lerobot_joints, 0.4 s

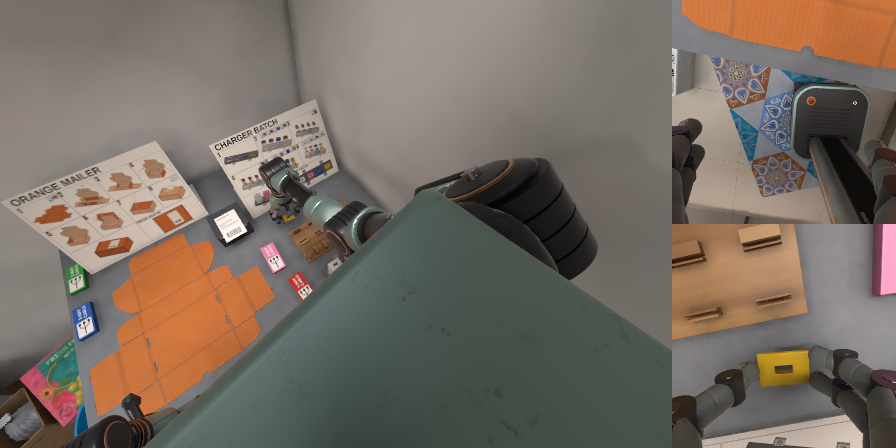R joints 30 2 52 2 -82 -75, 567 -250 53, 0 1 -100, 28 96 1, 39, tips 0 -28 145, 12 27 146, -12 28 147. L joints -30 14 133 13 -102 100, 251 269 141, 0 0 -100, 0 -100 0, 126, tips 0 75 145, 12 -74 147, -12 -74 147. Torso joints 870. Base. Camera 100 -46 817, 36 -35 -87, -69 -72 0
{"right_j1.pos": 30.1, "right_j2.pos": 1.5, "right_j3.pos": 52.3, "right_j4.pos": 1.7, "right_j5.pos": -82.3, "right_j6.pos": -74.7, "right_grip.pos": 31, "right_thumb_x.pos": 0.0, "right_thumb_y.pos": -28.4, "right_thumb_z.pos": 144.8, "right_index_x.pos": 11.5, "right_index_y.pos": 27.5, "right_index_z.pos": 146.4, "right_middle_x.pos": -11.5, "right_middle_y.pos": 27.8, "right_middle_z.pos": 146.5, "left_j1.pos": -30.3, "left_j2.pos": 14.5, "left_j3.pos": 133.4, "left_j4.pos": 12.7, "left_j5.pos": -102.1, "left_j6.pos": 100.1, "left_grip.pos": 100, "left_thumb_x.pos": 0.0, "left_thumb_y.pos": 75.1, "left_thumb_z.pos": 145.4, "left_index_x.pos": 11.5, "left_index_y.pos": -74.1, "left_index_z.pos": 146.5, "left_middle_x.pos": -11.5, "left_middle_y.pos": -74.1, "left_middle_z.pos": 146.5, "t1.pos": 869.5, "forward.pos": 0.0, "left.pos": 0.0, "turn_left.pos": 0.0}

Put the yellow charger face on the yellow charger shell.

{"right_j1.pos": 18.5, "right_j2.pos": 6.3, "right_j3.pos": 80.1, "right_j4.pos": 6.5, "right_j5.pos": -98.2, "right_j6.pos": -81.6, "right_grip.pos": 19, "right_thumb_x.pos": 0.0, "right_thumb_y.pos": -25.0, "right_thumb_z.pos": 144.1, "right_index_x.pos": 11.5, "right_index_y.pos": 25.4, "right_index_z.pos": 145.6, "right_middle_x.pos": -11.5, "right_middle_y.pos": 24.8, "right_middle_z.pos": 146.3, "left_j1.pos": -30.3, "left_j2.pos": 14.4, "left_j3.pos": 133.5, "left_j4.pos": 12.6, "left_j5.pos": -102.1, "left_j6.pos": 100.0, "left_grip.pos": 100, "left_thumb_x.pos": 0.0, "left_thumb_y.pos": 75.2, "left_thumb_z.pos": 145.4, "left_index_x.pos": 11.5, "left_index_y.pos": -74.1, "left_index_z.pos": 146.5, "left_middle_x.pos": -11.5, "left_middle_y.pos": -74.1, "left_middle_z.pos": 146.5, "t1.pos": 869.5, "forward.pos": 0.0, "left.pos": 0.2, "turn_left.pos": 0.0}
